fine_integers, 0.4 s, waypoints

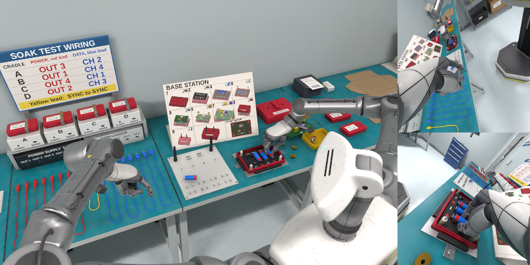R 574 -341 30, 4 15 -99, 22 96 16, 5, tips 16 36 134, 17 65 135, 7 49 68, -11 47 60. L 512 321 231, 0 14 -99, -6 99 14, 0, tips 27 -85 102, 31 -119 131, 6 -44 70, -11 -41 63. Base. Camera -113 455 998, 65 -40 -65, -54 -84 -1
57369,-34139,3006,3464,30912,2435,455,1617,3585,13369,1681,6466,13539,689,4854,6805,-1082,4695,6033,51166,32123,23085,-1014,31256,2269,0,2718,-8533,10228,3120,-11880,13093,557,-4364,7033,-1061,-4109,6333,0,0,0

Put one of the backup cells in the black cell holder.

57261,-34308,3006,3458,30925,2485,618,1617,3485,13369,1681,6566,13539,682,4801,6838,-1080,4630,6044,51217,32141,23044,-1022,31294,2162,0,2726,-8549,10264,3119,-11896,13088,632,-4332,6964,-1049,-4025,6407,1,3,0
